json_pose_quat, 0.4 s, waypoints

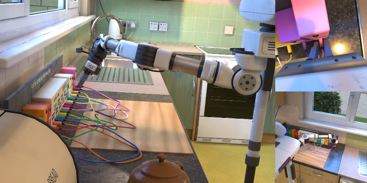R 868 -396 62, 46 0 -89, 1 -100 1, 19. Base. Camera 680 1415 456, -4 -97 -22, -100 3 7
{"arm": {"position": [0.868, -0.396, 0.062], "rotation": [0.003, 0.972, 0.004, 0.236], "gripper": 0.019}, "base": [0.000, 0.000, 0.000]}

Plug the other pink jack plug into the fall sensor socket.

{"arm": {"position": [0.842, -0.395, 0.088]}}
